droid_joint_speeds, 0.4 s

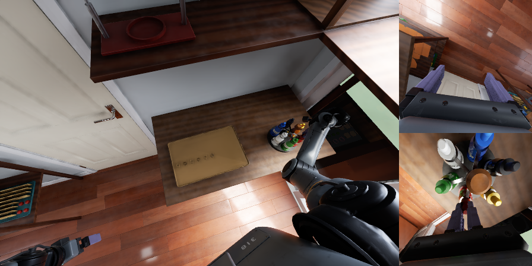R joints 7 22 67 71 32 -95 31, 177 -746 165, 0 -1 -100, 75 -67 1, 14. L joints 11 85 -35 119 -71 -16 119, 301 436 251, 0 0 -100, 0 100 0, 94. Torso joints 772. Base. Head -31 66. Camera 211 -32 942, 35 -22 -91, -52 -85 0

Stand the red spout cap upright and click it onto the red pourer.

[-0.02, 0.05, -0.03, 0.04, 0.01, -0.09, 0.02, 1.00, 0.00, -0.01, 0.00, 0.00, 0.00, -0.01, 0.00, 0.00, 0.001, 0.000, 0.000, 0.000, 0.00, 0.00]
